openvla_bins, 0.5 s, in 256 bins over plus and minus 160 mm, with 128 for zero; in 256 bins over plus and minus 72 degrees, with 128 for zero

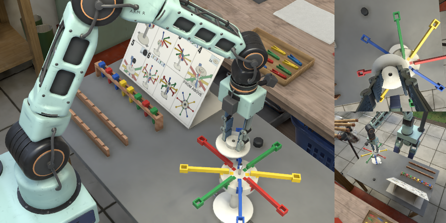R 172 69 1191, -1 70 71, 68 53 -51, 35. Base. Camera 1152, 0 -70 -71

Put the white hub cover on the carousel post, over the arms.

143 159 116 128 129 129 0 128 128 128
